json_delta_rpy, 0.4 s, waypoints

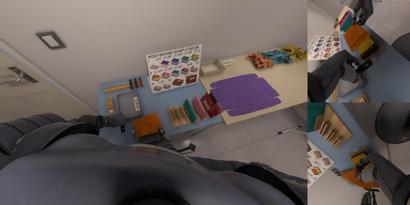R 258 14 123, 77 64 -6, 1 -10 -100, 0, tips 15 40 124, 25 54 125, 7 55 126, -9 40 63, -21 38 55. L 231 248 97, 15 8 -99, -48 88 0, 10, tips 15 -28 125, 15 -63 126, 7 -44 68, -10 -41 60, -21 -40 54. Base. Head 13 63. Camera 111 14 736, 44 11 -89, 23 -97 0

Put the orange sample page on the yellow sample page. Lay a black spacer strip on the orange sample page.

{"right": {"position": {"x": 0.4, "y": 8.4, "z": 2.3}, "rotation": {"roll": -5.4, "pitch": 2.4, "yaw": -7.3}, "thumb": {"thumb_x": 3.7, "thumb_y": 30.5, "thumb_z": -15.5}, "index": {"index_x": -3.8, "index_y": -13.9, "index_z": -6.3}, "middle": {"middle_x": -1.9, "middle_y": -16.1, "middle_z": -8.6}, "ring": {"ring_x": -0.1, "ring_y": 0.1, "ring_z": 0.0}, "little": {"little_x": 0.3, "little_y": 0.0, "little_z": -0.3}}, "left": {"position": {"x": 0.5, "y": 0.1, "z": -0.2}, "grip": 0.00, "thumb": {"thumb_x": 0.6, "thumb_y": -6.0, "thumb_z": -1.2}, "index": {"index_x": 0.8, "index_y": 6.1, "index_z": -1.6}, "middle": {"middle_x": 0.0, "middle_y": 0.0, "middle_z": 0.1}, "ring": {"ring_x": -0.1, "ring_y": -0.1, "ring_z": 0.2}, "little": {"little_x": 0.5, "little_y": 0.0, "little_z": -0.1}}}
